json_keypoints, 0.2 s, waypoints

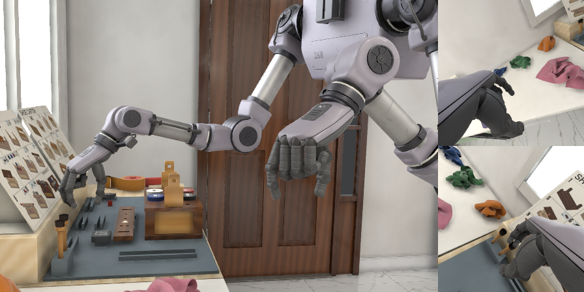R 621 -256 168, 0 0 -100, 98 18 0, 46, tips 15 16 125, 23 77 125, 5 77 125, -11 40 66, -27 38 59. L 380 300 294, 0 0 -100, -100 0 0, 38, tips 15 -10 124, 24 -82 125, 5 -44 74, -11 -40 66, -27 -38 59. Base. Camera 770 857 438, -41 -90 -12, -91 41 2
{"right": {"points": [620.8, -255.7, 288.0, 588.7, -261.6, 167.9, 653.3, -249.5, 168.0], "thumb": [14.6, 16.5, 124.5], "index": [23.2, 77.1, 124.9], "middle": [5.0, 77.3, 125.3], "ring": [-11.3, 40.0, 65.9], "little": [-27.0, 37.6, 59.1]}, "left": {"points": [379.3, 300.1, 413.8, 350.9, 300.3, 293.7, 408.7, 300.2, 293.9], "thumb": [14.8, -10.2, 124.0], "index": [23.7, -82.4, 125.5], "middle": [5.0, -43.7, 74.2], "ring": [-11.3, -39.9, 65.9], "little": [-27.1, -37.7, 59.5]}, "base": [0.0, 0.0, 0.000]}

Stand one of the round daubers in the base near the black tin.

{"right": {"points": [626.8, -252.1, 288.0, 594.6, -258.2, 167.9, 659.5, -245.8, 168.0], "thumb": [14.9, 16.4, 124.5], "index": [23.2, 77.3, 124.9], "middle": [5.0, 77.5, 125.3], "ring": [-11.4, 40.0, 66.0], "little": [-27.1, 37.2, 58.7]}, "left": {"points": [379.4, 300.1, 413.8, 350.7, 300.3, 293.7, 408.8, 300.2, 293.9], "thumb": [14.2, -9.9, 124.0], "index": [24.1, -82.0, 125.3], "middle": [5.0, -43.7, 74.3], "ring": [-11.5, -40.3, 65.1], "little": [-27.1, -37.9, 59.3]}, "base": [0.0, -0.1, 0.000]}
